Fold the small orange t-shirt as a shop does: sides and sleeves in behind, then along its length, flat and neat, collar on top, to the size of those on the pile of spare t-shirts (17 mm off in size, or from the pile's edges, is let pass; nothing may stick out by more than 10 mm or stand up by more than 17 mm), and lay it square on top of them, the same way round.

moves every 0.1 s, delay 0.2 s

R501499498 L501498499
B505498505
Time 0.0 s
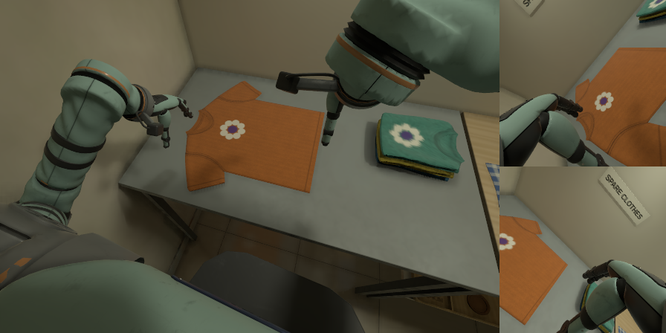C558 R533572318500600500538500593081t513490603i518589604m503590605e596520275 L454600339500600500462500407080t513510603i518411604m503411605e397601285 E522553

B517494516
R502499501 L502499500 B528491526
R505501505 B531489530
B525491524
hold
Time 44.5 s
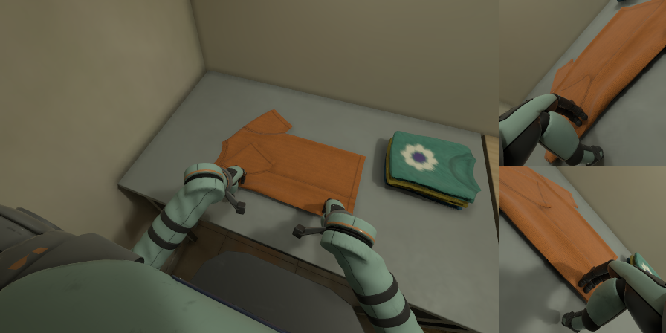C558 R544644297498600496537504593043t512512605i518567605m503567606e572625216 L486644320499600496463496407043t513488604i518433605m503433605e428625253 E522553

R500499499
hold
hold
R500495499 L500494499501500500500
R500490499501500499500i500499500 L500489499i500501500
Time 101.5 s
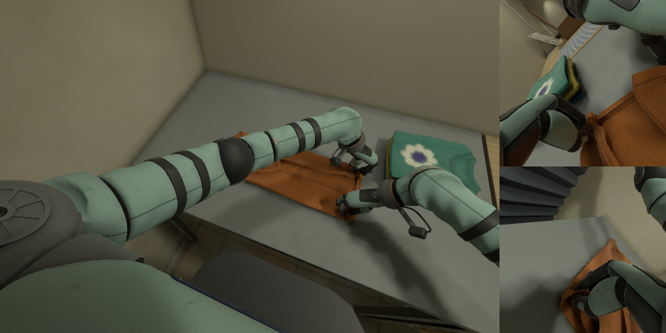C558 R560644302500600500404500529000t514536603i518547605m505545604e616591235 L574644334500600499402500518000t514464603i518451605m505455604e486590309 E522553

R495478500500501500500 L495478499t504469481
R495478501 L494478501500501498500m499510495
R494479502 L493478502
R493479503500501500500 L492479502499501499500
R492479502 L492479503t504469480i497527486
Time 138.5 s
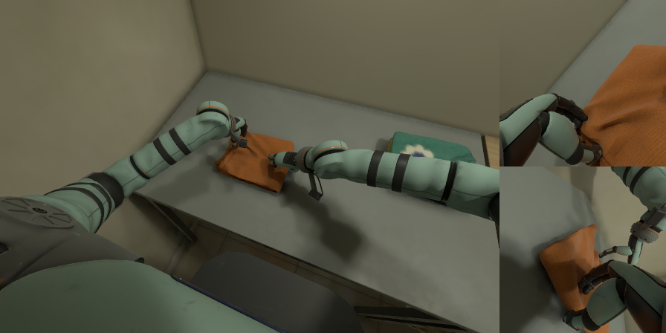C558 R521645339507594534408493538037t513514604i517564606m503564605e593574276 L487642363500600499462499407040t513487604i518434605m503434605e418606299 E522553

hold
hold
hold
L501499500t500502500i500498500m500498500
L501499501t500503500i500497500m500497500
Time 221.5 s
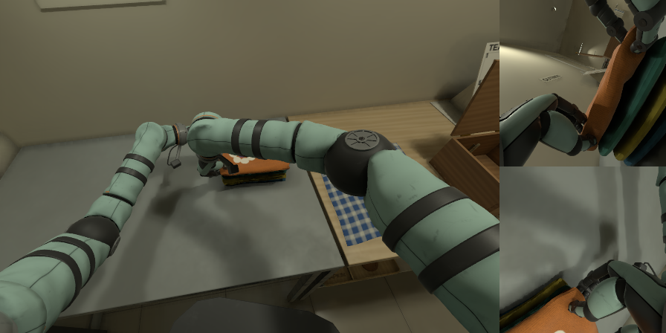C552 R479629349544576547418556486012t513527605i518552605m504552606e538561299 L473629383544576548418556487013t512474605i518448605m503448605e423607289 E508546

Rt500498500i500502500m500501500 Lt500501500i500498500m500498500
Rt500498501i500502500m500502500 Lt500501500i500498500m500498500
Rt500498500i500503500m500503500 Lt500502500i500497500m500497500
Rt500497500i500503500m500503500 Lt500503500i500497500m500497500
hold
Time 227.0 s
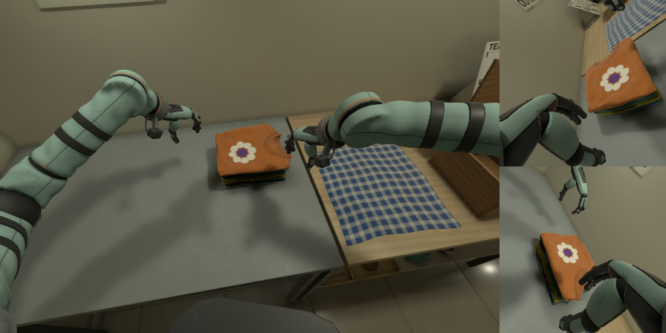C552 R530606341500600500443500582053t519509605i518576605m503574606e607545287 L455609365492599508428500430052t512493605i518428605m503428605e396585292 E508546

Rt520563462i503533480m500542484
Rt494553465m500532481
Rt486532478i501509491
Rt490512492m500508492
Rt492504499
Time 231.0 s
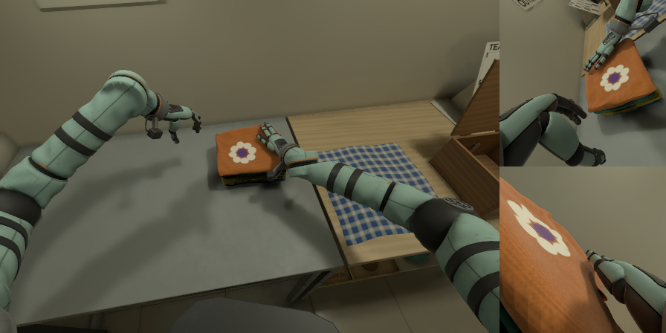C552 R516639377485589543470454584025t546587563i522621581m503629586e580590288 L455609365492599508428500430052t512493605i518428605m503428605e397585292 E508546

R501503499
R501504499
R501504498
R501503498
R501503499
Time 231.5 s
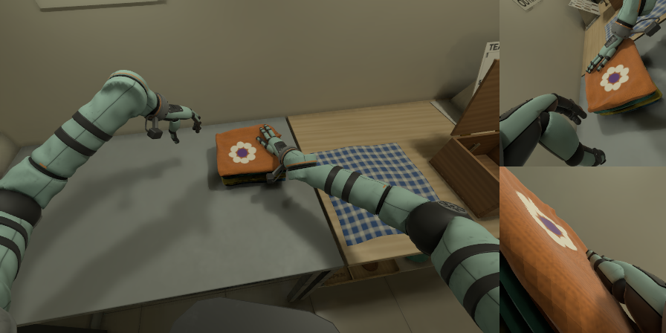C552 R516642377485589543470454584025t546587563i522621581m503629586e579592288 L455609365492599508428500430052t512493605i518428605m503428605e397585292 E508546

R501504499
R500503499
hold
hold
Rt501500500
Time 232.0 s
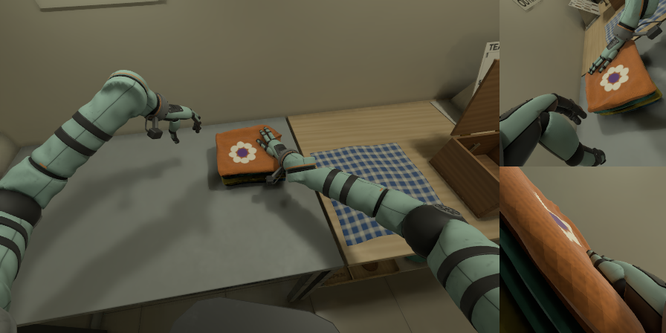C552 R516644377485589543470454584025t546587563i522621581m503629586e578593287 L455609365492599508428500430052t512493605i518428605m503428605e397585292 E508546

hold
R501499499
hold
R501500498
hold
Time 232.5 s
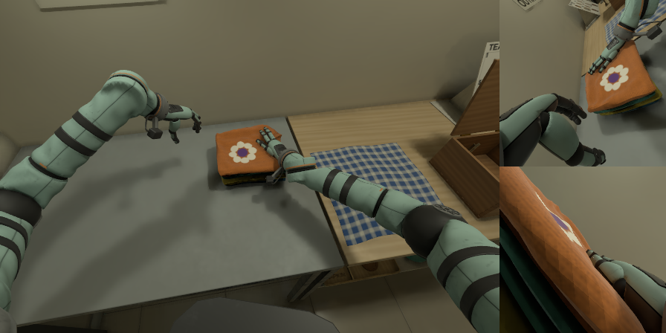C552 R516644377485589543470454584025t547587562i522621581m503629586e578593287 L455609366492599508428500430052t512493605i518428605m503428605e397585292 E508546

hold
R501500499
Rt499500500
R501500499
hold
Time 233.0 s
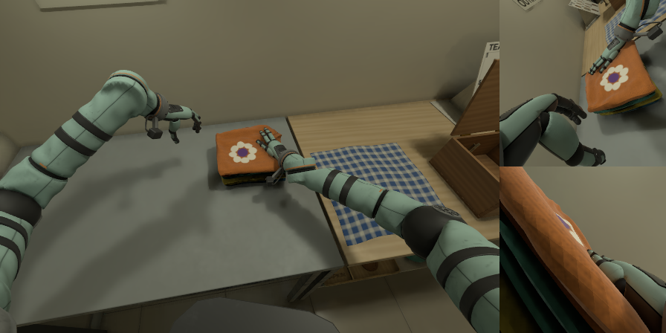C552 R516645377485589543470454584025t547587562i522621581m503629586e578593287 L455609366492599508428500430052t512493605i518428605m503428605e397585292 E508546

hold
R500496499t501500500
R500492499
R500488499
R500484498
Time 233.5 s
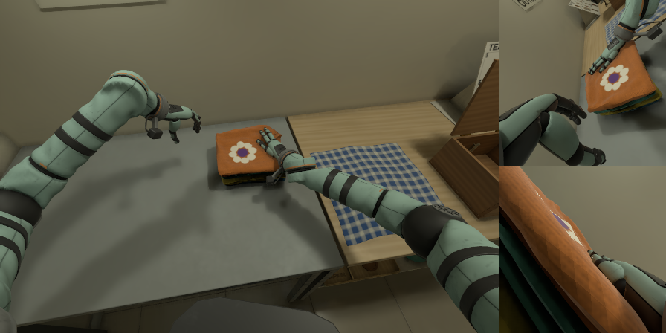C552 R516644377485589543470455584025t547587562i522621581m503629586e578593287 L455609366492599508428500430052t512493605i518428605m503428605e397585292 E508546

R499482497 L501498498
R496481497
R490482496
R485485495500499500500
R483491495500498500500
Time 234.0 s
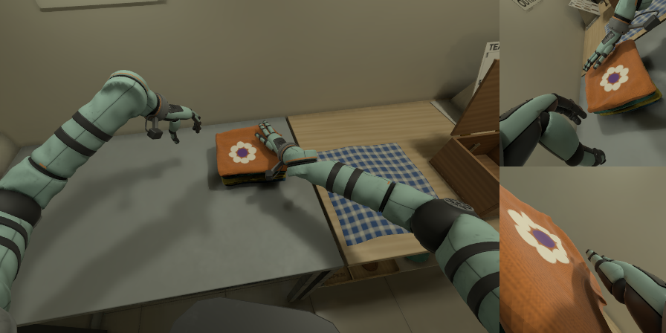C552 R513635376485589543470454584025t547587562i522621581m503629586e580589289 L455609365492599508428500430052t512493605i518428605m503428605e397585292 E508546

R483496495
R486499496500499500500
R489500496e491499502
R492500496e494499502
R495500497e495500501
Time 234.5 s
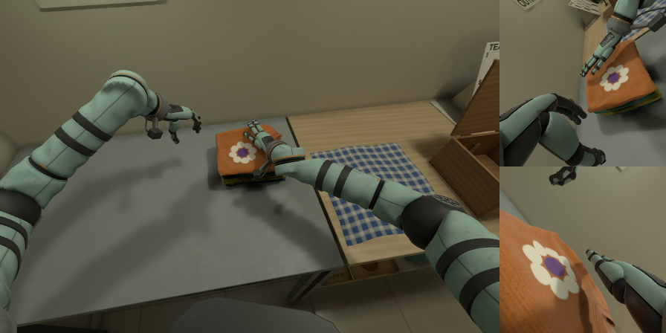C552 R505634374484589542468455583025t547587562i522621581m503629586e576589290 L455609365492599508428500430052t512493605i518428605m503428605e397585292 E508546

R498499498500499500500
R500498499
hold
hold
hold
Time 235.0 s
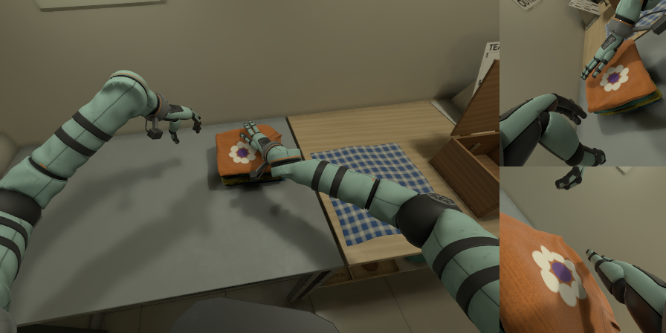C552 R503634374484589542468455583025t547587562i522621581m503629586e575589290 L455609365492599508428500430052t512493605i518428605m503428605e397585292 E508546

R501501499
R501503499
R501504499
R501504499
R501504498
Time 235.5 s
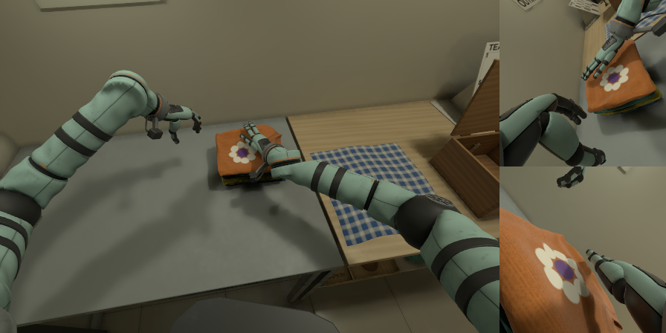C552 R503636374484589542468455583025t547587562i522621581m503629586e574590290 L455609365492599508428500430052t512493605i518428605m503428605e397585292 E508546

R500504498
R500504499500500501500
R501504499
R501504499
R501504499
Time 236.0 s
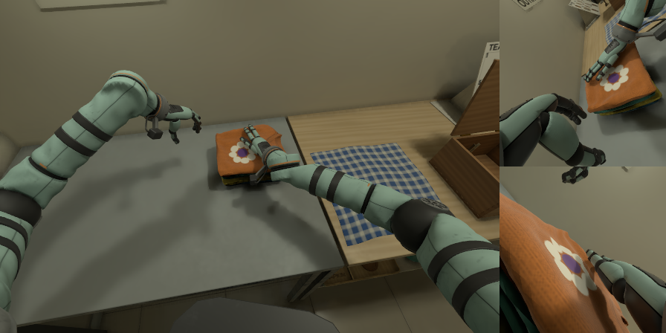C552 R503639374483589542468455583025t547587562i522621581m503629586e573592289 L455609365492599508428500430052t512493605i518428605m503428605e397585292 E508546

R501504498
R501504498
R501504499
R501504499
R500504499
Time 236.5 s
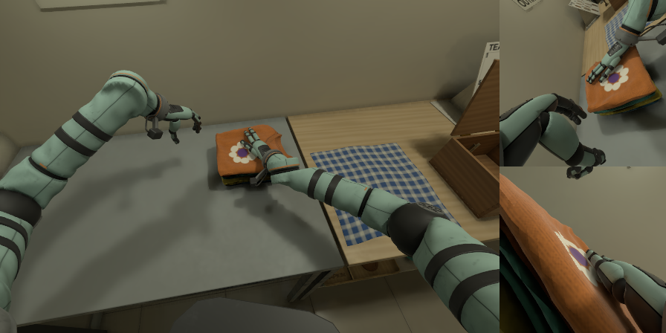C552 R503642374483589542468455583025t547587562i522621581m503629586e572593288 L455609365492599508428500430052t512493605i518428605m503428605e397585292 E508546

R500504499
R501504498
R501504498
hold
R501501499t501499501
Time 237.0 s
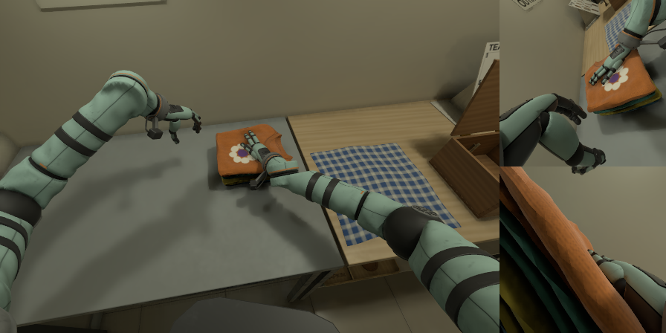C552 R503645374483589542468455583025t547588562i522621581m503629585e570595287 L455609365492599508428500430052t512493605i518428605m503428605e397585292 E508546

Rm501500500
hold
R501500499501500500500i500499501
R501498499t500499501m500499501
R501495499
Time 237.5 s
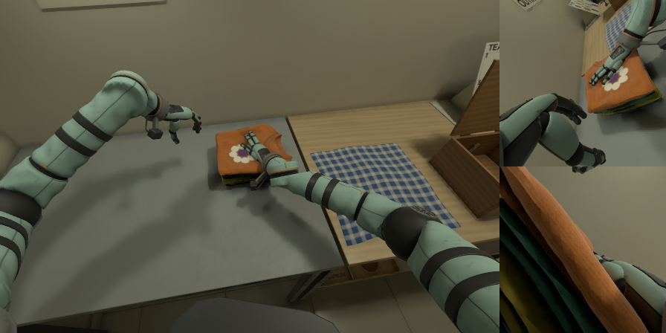C552 R503645374483589542468454583025t547587562i522621581m504629585e570595287 L455609366492599508428500430052t512493605i518428605m503428605e397585292 E508546

R500490499
R500485498
R500482498e506489506
R498481497500499499500t500501500e505488507
R493482495e501491505
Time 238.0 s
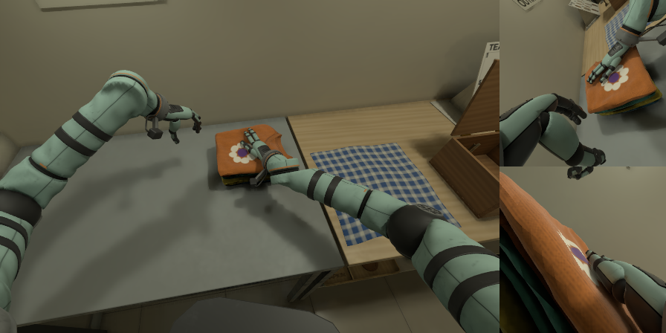C552 R503640374483589543468454583025t547587563i522620581m504628586e573593289 L455609365492599508428500430052t512493605i518428605m503428605e397585292 E508546

R486484494500499500500
R483489493500498500500
R483494493
R485498494501499500500
R487500495
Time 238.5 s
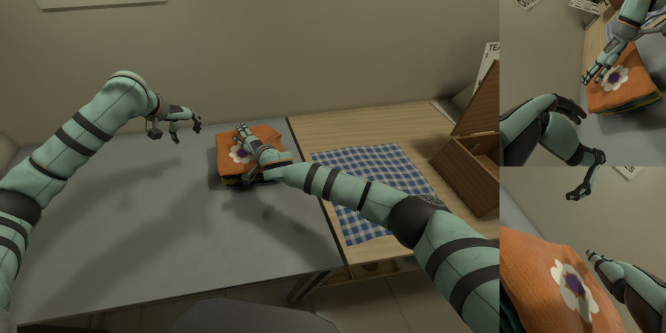C552 R496634371483589542465455582025t546587563i522620582m504628586e571590290 L455609365492599508428500430052t512493605i518428605m503428605e397585292 E508546

R491501496500499500500
R494501497
R497500498
hold
hold
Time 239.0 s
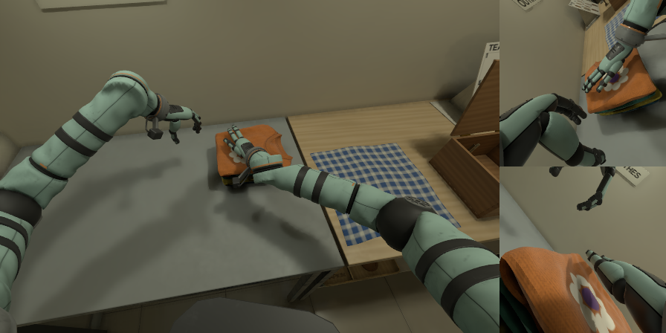C552 R491635370483589542464454582025t546587563i522620582m504628586e567592290 L455609365492599508428500430052t512493605i518428605m503428605e397585292 E508546

hold
R500500498
R500502498
R501503499500500501500
R501504499
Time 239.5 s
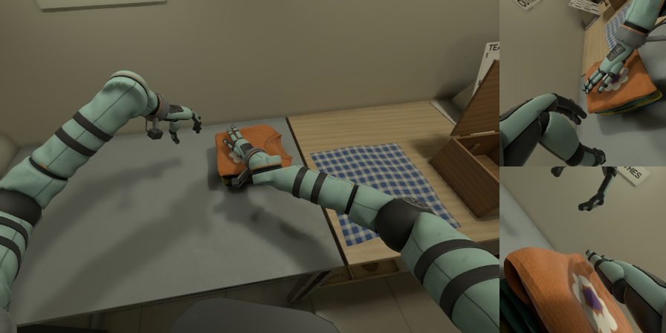C552 R490636369483589542464454582025t546587563i522620582m504628586e566592290 L455609365492599508428500430052t512493605i518428605m503428605e397585292 E508546

R501504499
R501504499
R501504499
R501504498
R501504498
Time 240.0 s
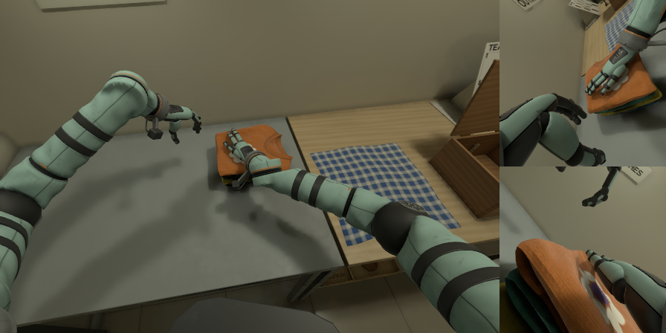C552 R490639370482589542465454582025t546587563i522620582m504628586e565594289 L455609365492599508428500430052t512493605i518428605m503428605e397585292 E508546

R501503499
R500503499
R500504499
R501504499
R501504498
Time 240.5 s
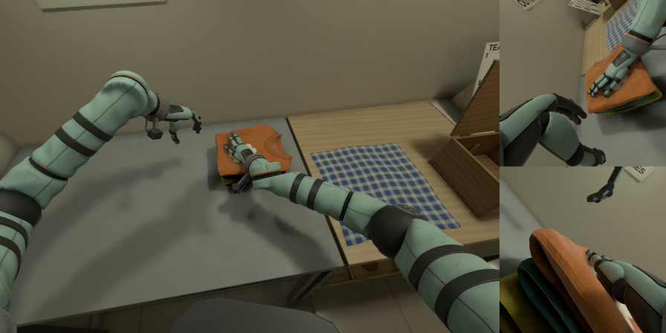C552 R490642370482589542465454582025t546587563i522620582m504628586e564595288 L455609365492599508428500430052t512493605i518428605m503428605e397585292 E508546

R501504498
R501504499
R501502499
hold
hold
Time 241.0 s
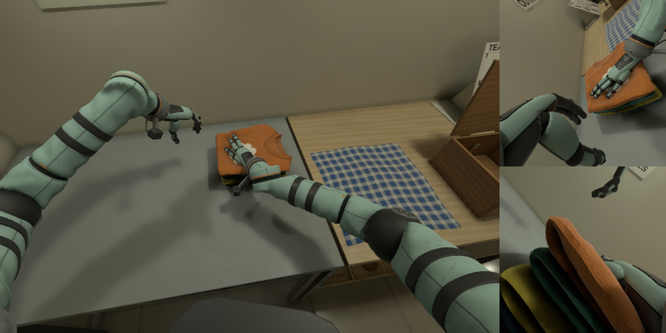C552 R490645369482589542465454582025t546587563i522620581m504629585e563596287 L455609365492599508428500430052t512493605i518428605m503428605e397585292 E508546

Rt500500499
hold
R501497499i501500500
R501491499t501500500e503493505
R501484499499500500500
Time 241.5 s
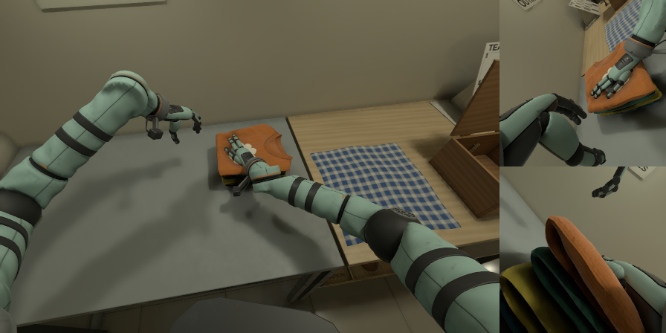C552 R490644369482589542465454582025t546587562i522620581m504629585e563596287 L455609365492599508428500430052t512493605i518428605m503428605e397585292 E508546

R502478498
R504472495498499500500i499500500
R509468491497497499500
R515467486495496498500
R521469482494497497500e533474507
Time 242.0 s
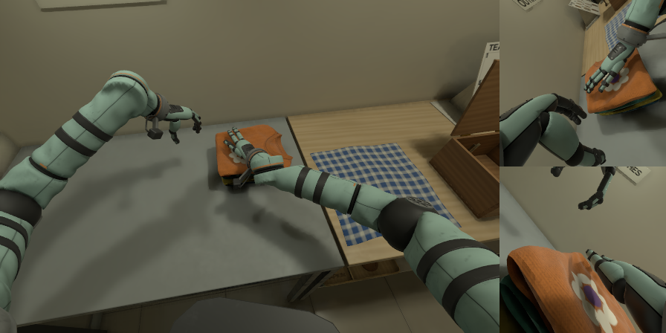C552 R492632367482590539463457582025t547587562i522620581m504628586e571589291 L455609365492599508428500430052t512493605i518428605m503428605e397585292 E508546

R524471479495497497500e534474504
R525476478494496497500
R525480479493496497500
R525482480493497497500
R526483480493497497500
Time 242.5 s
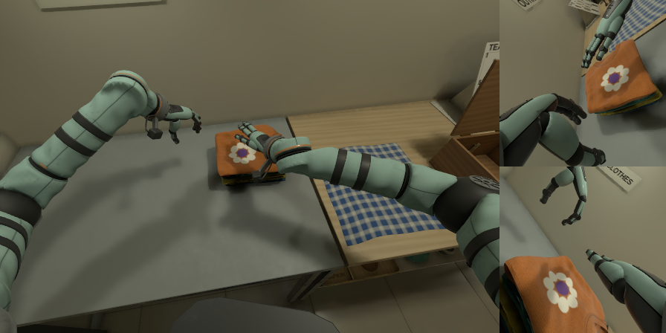C552 R504619357485595528455468584024t547587562i522620581m504628586e588577292 L455609365492599508428500430052t512493605i518428605m503428605e397585292 E508546

R527483479494497496500
R528485478493497496500
R529487478493496496500e526473490
R530488478493496496500e525473488
R530490478493497496500e524477486
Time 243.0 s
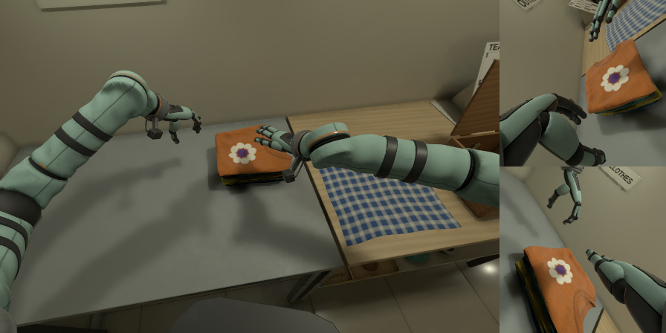C552 R519611345490598517449481584024t547587562i522620581m504628586e603564288 L455609365492599508428500430052t512493605i518428605m503428605e397585292 E508546

R528493479494498497500e521481485
R524496482495498498500
R518497487496498498500
R513498491497499498500
R508498494
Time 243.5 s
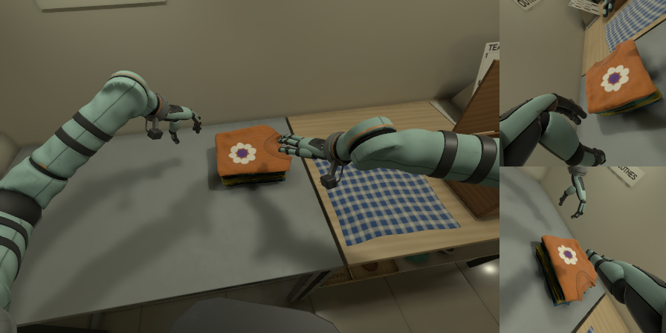C551 R533609335495600507444491582024t547587562i522620581m504628586e614555280 L455609366492599508428500430052t512493605i518428605m503428605e397585292 E508546

hold
hold
hold
hold
hold
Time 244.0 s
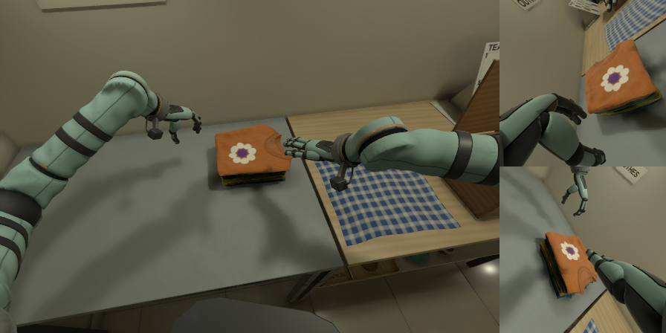C552 R535609334496600506444493582024t547587562i522620581m504628586e615554279 L455609366492599508428500430052t512493605i518428605m503428605e397585292 E508546

hold
hold
R500499499 L501498501499498499500t500501500i499499500m500499500
L502498504498496499500t500503500i499497500m500497500
L503497508497493498500
